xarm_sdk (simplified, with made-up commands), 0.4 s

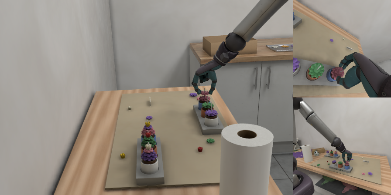R 485 -116 110, 0 0 -100, 96 -28 0, 31, tips 14 23 124, 23 69 125, 6 69 125, -10 43 56, -22 42 51. Base. Camera 623 1150 575, 8 -93 -36, -100 -6 -5
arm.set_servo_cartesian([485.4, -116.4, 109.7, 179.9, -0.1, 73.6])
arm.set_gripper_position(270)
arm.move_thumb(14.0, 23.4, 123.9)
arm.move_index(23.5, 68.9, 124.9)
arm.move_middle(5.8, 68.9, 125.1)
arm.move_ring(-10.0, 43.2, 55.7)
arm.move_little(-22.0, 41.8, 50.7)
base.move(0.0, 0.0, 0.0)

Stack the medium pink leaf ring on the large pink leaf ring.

arm.set_servo_cartesian([485.7, -115.7, 97.2, 179.8, 0.1, 73.9])
arm.set_gripper_position(336)
arm.move_thumb(13.9, 18.5, 124.2)
arm.move_index(23.7, 73.3, 125.3)
arm.move_middle(5.8, 73.5, 125.6)
arm.move_ring(-10.3, 42.6, 56.0)
arm.move_little(-21.5, 41.9, 51.0)
base.move(-0.2, 0.0, 0.0)
